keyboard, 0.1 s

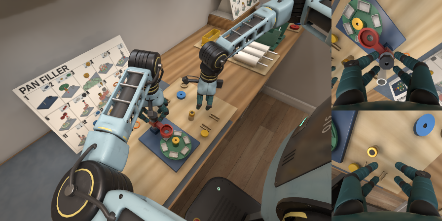R 137 521 438, 0 100 0, 15 0 99, 35, tips 19 -26 131, 19 25 131, -19 25 131, -19 -26 131. L -62 477 347, 0 100 0, -100 0 -8, 30, tips 19 23 131, 19 -23 131, -19 -23 131, -19 23 131. Base. Camera 608, -3 79 61, 100 3 0

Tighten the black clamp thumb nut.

L> q11 x2 thumb 0 -2 0 index 0 3 0 middle 0 2 0 ring 0 -2 0
